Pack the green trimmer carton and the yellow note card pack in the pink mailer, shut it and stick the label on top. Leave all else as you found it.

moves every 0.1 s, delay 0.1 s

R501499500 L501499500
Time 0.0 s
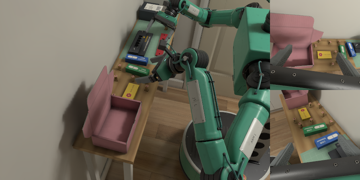C547 R527706533446556437420487558110e618729613 L509669429432559542550495587110e564686330

B499503500
B497512499
B494524497
B491536496
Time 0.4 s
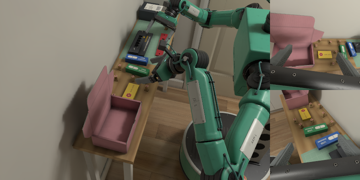C547 R527706531446556437420487558110e618729611 L509668427432560542550496587110e564686328

B489546496
B487554495
B485560494
B484564493
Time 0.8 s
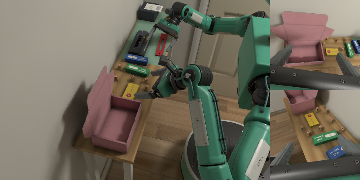C547 R528706512445556438420487559110e620729593 L509669407432560543551495586110e562686310

B484566493
B485563494
B485560494
B487553495
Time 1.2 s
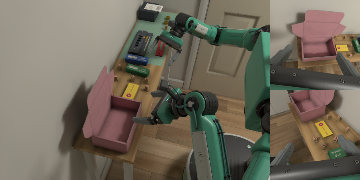C547 R529706489444556439422487561110e623729566 L507668385433559545552495585110e559686284

B489546495
B491535497
B494524498
B497512499
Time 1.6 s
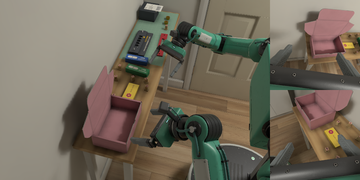C547 R529706469443556440422487562110e624729546 L506669365434559546554495584110e556687265

hold
hold
hold
hold
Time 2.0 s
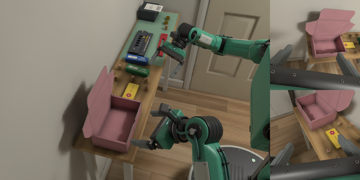C547 R529706468443556440423487562110e624729543 L506668364434560546554495584110e555687263

hold
hold
hold
R500501501496501495500 L495499501504497499500
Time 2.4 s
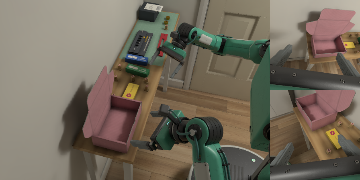C547 R529706467443556440423487562110e624729543 L506669364434560546554495584110e556686262

R500502501491501488500 L486498502508492498500
R499504502483502476500 L472498503515486497500
R498505503478503466500 L462499503521481497500
R498505504477505461500 L455501502524478498500
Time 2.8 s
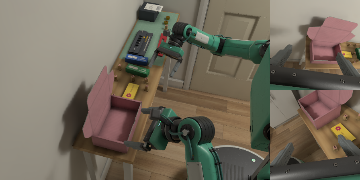C547 R528707468455557431424517563110e622729542 L498668365429555545541480589110e554688264

R498505504479506460500 L454502502524478499500
R498505505483507461500 L457502502523480502500
R497505506488507464500 L460502502522481505500
R496506506493508466500 L464502501520483508500
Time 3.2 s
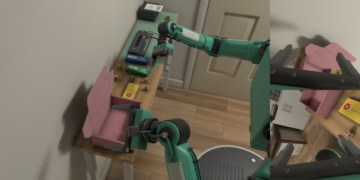C547 R527710470481554418456570556110e615728540 L478669366417541538514449585110e549696270

R495507507497510469460 L468502501518485510500
R495506507500512472460 L473501501516488511500
R495506508503513473460e489491500 L477500502516490512500
R494507509506514475500 L481499502515491514500
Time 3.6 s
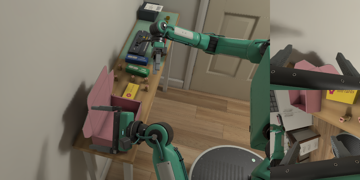C547 R525713473493556417500583556066e610724540 L465670367406520529507430571110e546707277

R492507509508515478500 L485498501514493515460
R492508510511517481500 L488497501514496516460e506536519
R493509511514519483500 L490497500513498517460
R492510513517520486500 L492498499511500518460
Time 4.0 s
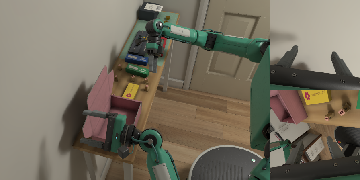C547 R521716477494568427538569561058e606719541 L458670367403495523517418555072e547720284

R491511515521520490500 L494499499508502518476
R491512516525520495500 L496501499505505518500
R492512518527518500500 L497502500501507517500
R493512520528514504500 L498504501497508515500
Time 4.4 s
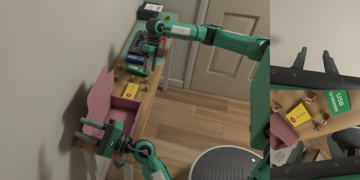C547 R517722483486588455564543563058e604711543 L455670367409468525540420545040e553734289

R493511520527510507500 L498504502494509513500
R493509520527506510500 L498505503491510512500
R494507520526501512500 L499505504489510512500
R495507521526496513500 L500505505487511512500
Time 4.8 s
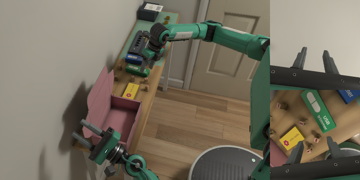C547 R514726492471596494569525568058e602705544 L454672368420455541560434545040e558740290

R496507522526492514500 L500505505485511513500
R497508523525487514500 L501505506484511513500
R498507521523483513500 L502505507483511513500
R500505516518485510500 L502504506481511514500
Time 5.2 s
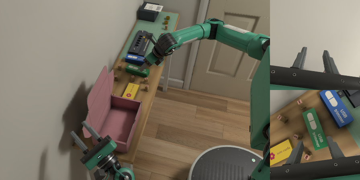C547 R512730501452585522555509583058e607703547 L454675370437453562578457546040e559741290

R501503510512489506500 L502504505480511515500
R501501504506494503500 L503504505479511516500
R501500501 L503505505478511516500
L504506503476512516500
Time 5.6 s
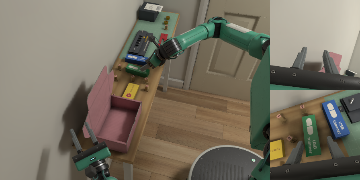C547 R512731505442577528542499591058e613703550 L454677372456461581589485542040e555736289

L504508502475512516500
L503509501475513515500
L503511501473514513500
L503514500471515510500
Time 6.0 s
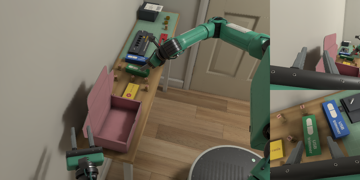C547 R512731505442577528542499591058e613703550 L455682373481488597595523521040e547725287

L503518499469515505500
L503521500465514499500
L503522501462511493500
L504520500460505487500
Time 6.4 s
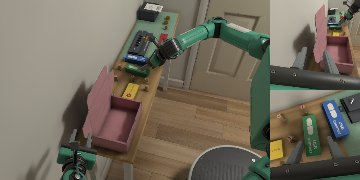C547 R512731505442577528542499591058e613703550 L455690373501534594595529488040e537708289

L504516499460500485500
L502508497468497488500
L501502497480496492500
L501500497491497497500
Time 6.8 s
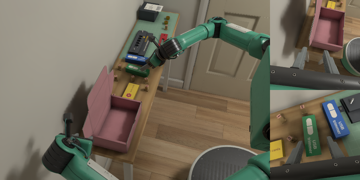C547 R512731505442577527542500591058e613703550 L456696372512574567598503480040e528691296

L502500499497499499500
L502500500
hold
hold
hold
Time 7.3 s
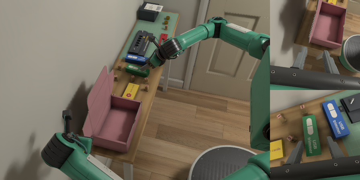C547 R512731505442577527542500591058e613703550 L456696372512577563598500482040e527689297

L502498500
R502498500
hold
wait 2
R493501500500500500505
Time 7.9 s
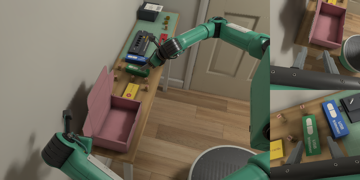C547 R512731505442577527542500591058e613703551 L456696372512577563598500482040e527689297

R486504500500499500500
R485507501 L501499501
R489510502500499501500
R490515503
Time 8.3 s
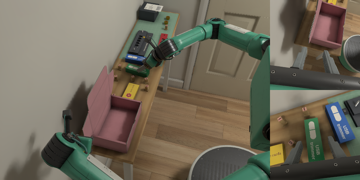C547 R507733505442577527542499591063e610704549 L456696372512577563598500482040e527689297

R491519504
R492517505
R494513503
R497507502
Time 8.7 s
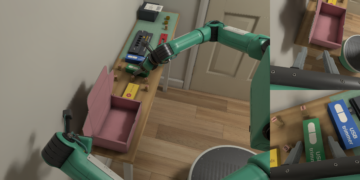C547 R503740507441576527541500591063e610707548 L456696372512577563598500482040e527689297

R500502500
hold
R501499500500500500497
hold
R501499500500500500497
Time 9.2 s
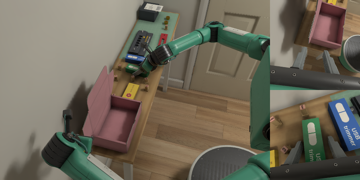C547 R502742507441576527541500591062e610708547 L456696372512577563598500482040e527689297

R501499500500500500497
R501499500500500500497
R501499500500500500497
R501499500500500500497
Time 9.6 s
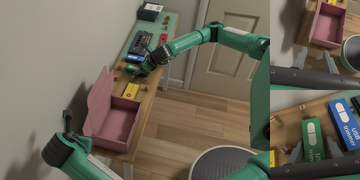C547 R502742507441577527541500591056e610708547 L456696372512577563598500482040e527689297

R501499500500500500497
R501499500500500500497
R501499500500500500497
R501499500500500500497
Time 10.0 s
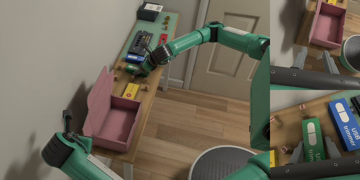C547 R502742507441577527541500591050e609708547 L456696372512577563598500482040e527689297

R501499500500500500497
R501499500500500500497
R501499500500500500497
R500499500500500500497
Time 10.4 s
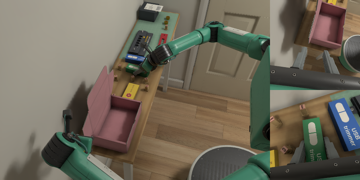C547 R502742507442577527541500591044e609708547 L456696372512577563598500482040e527689297

R500499500500500501497
R501499500
R502499500500500500497
R501499500500500500497
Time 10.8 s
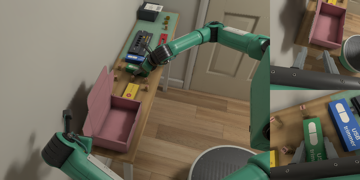C547 R502742507441576527541500591042e610708547 L456696372512577563598500482040e527689297

R500499500500500500497
R501499500500500500497
R501499500500500500497
R501499500500500500497
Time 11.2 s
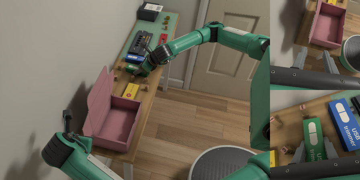C547 R502742507442577526541500591041e609708547 L456696372512577563598500482040e527689297

hold
R501499500500500500497
R501498500
R501491500
R501482499500499500500
R500474493500495500500
R499470486500491500497
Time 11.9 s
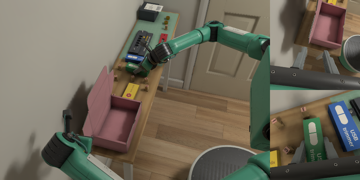C547 R502739507442577526541500591041e609706547 L456696372512577563598500482040e527689297

R497472478500486501500
R496478471500483501500
R496482467500481500500e489490497
R496485465499480500500
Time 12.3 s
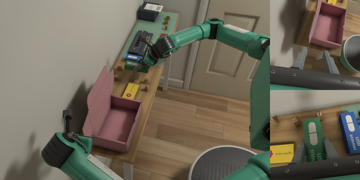C547 R501728498437576515523500597041e607703547 L456696372512577563598500482040e527689297

R495487465499480500500
R495489465500481500500
R494490464500481500500
R495492464500481500500
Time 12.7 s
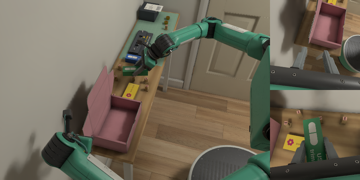C547 R498723484436577497495500600041e602700546 L456696372512577563598500482040e527689297

R494492463499480501500
R494493464499480501500
R494494464500480500500
R493495464500481500500
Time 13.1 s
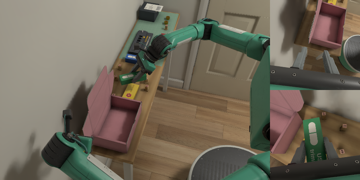C547 R495720468439577479467500594041e595700541 L456696372512577563598500482040e527689297

R493495464499481500500
R493496464499481500500
R493496465500481501500
R493497465500480501500
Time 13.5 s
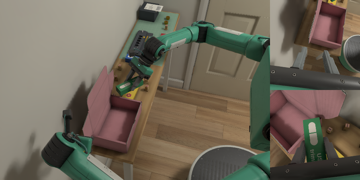C547 R492718453448577463442500582041e587700535 L456696372512577563598500482040e527689297

R492497466500481500500
R492497466499481500500
R493497466499481500500
R493498466500480500500
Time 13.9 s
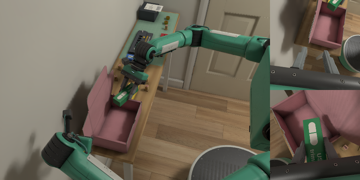C547 R488718438460577450422500562041e578700525 L456696372512577563598500482040e527689297

R492497466500481501500
R492497468500482501500
R494498475500485501500
R496498482500489500500
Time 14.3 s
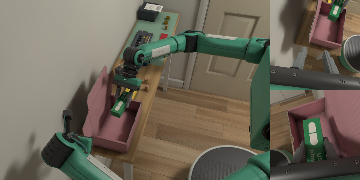C547 R484717424476577441408500538041e568699513 L456696372512577563598500482040e527689297

R499498491499495500500
R501498498
hold
hold
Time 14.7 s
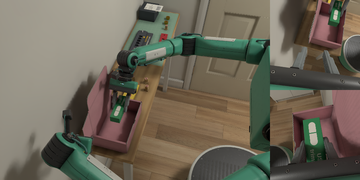C547 R483717419482576438404500528041e565699507 L456696372512576563598500482040e527689297

R500509498
R499520495
R497534492
R496540490
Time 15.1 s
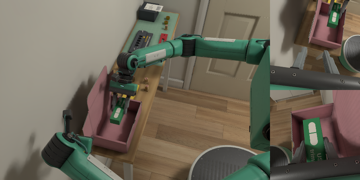C547 R482721418482576438404500529041e565701507 L456696372512576563598500482040e527689297

R496539491
R496530493
R497521495
R500514495500500500516
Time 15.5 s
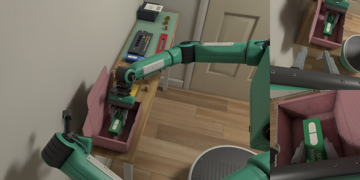C547 R480737414482576438404500529041e565708502 L456696372512576563598500482040e527689297

R501507498
hold
hold
hold
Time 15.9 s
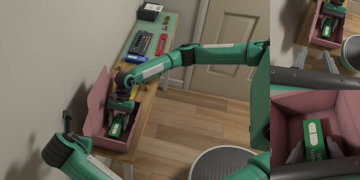C547 R480741413482576438404500529057e565710501 L456696372512576563598500482040e527689297

hold
hold
hold
R501498501
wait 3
R502488504
R504476506
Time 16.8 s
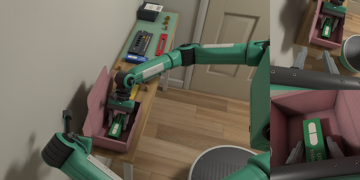C547 R480741413482577438404501529057e565710501 L456696372512576563598500482040e527689297

R509462501
R514456495
R518456499
R520465511500500500535
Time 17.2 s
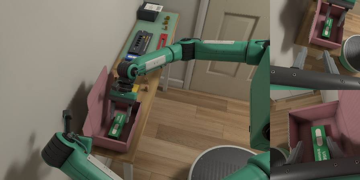C547 R483725413482576438404500529057e565703504 L456696372512576563598500481040e527689297

R519476530500501500500
R516487546
R514496554500501500500
R512502556500501500500
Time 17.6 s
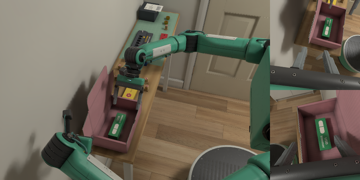C547 R490717427481577439405500530092e570700515 L456696372512576563598500482040e527689297

R510507555
R509510555500501500500
R509512554
R508514554500501500500
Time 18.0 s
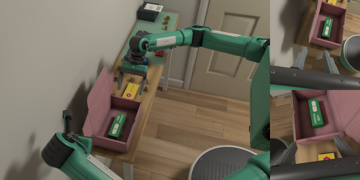C547 R494720449479576439405500532092e581702529 L456696372512576563598500482040e527689297

R507516554
R506515551500501500500
R506513540
R504510529
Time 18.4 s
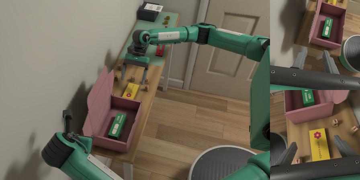C547 R497726471479576439406500533092e592704538 L456696372512577563598500482040e527689297

R503505514
hold
R501499500
hold
hold
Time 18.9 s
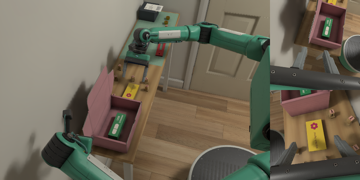C547 R498729477479576439406500533092e596705540 L456696372512577563598500482040e527689297

hold
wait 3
R499505495
R497511489
R495517483
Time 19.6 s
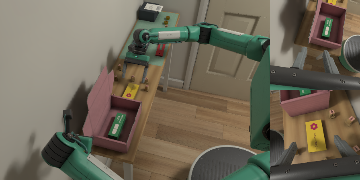C547 R497730475479577439406500533092e596705540 L456696372512577563598500482040e527689297

R494519481
R495521482
R496519486
R497514490
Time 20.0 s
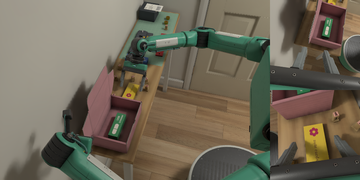C547 R494738468479577439405500533092e593709536 L456696372512577563598500482040e527689297

R499510494
R500505497
hold
hold
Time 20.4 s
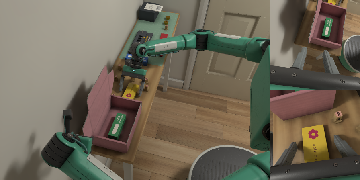C547 R493742466479577439406500533092e591711534 L456696372512577563598500482040e527689297

R501498500500500500496
hold
R501499500
hold
hold
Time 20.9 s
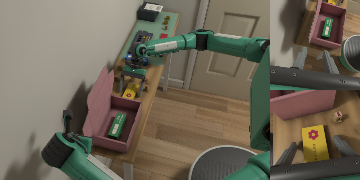C547 R493742466479577439405500533092e591711534 L456696372512577563598500482040e527689297

R501499501500500500496
hold
R501499500500500500496
hold
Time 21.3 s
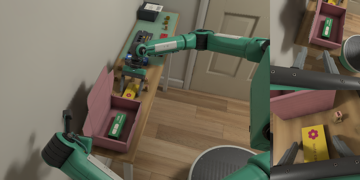C547 R493742466479577439405500533081e591711534 L456696372512577563598500482040e527689297

R501499500500500500496
hold
R501499500500500500496
hold
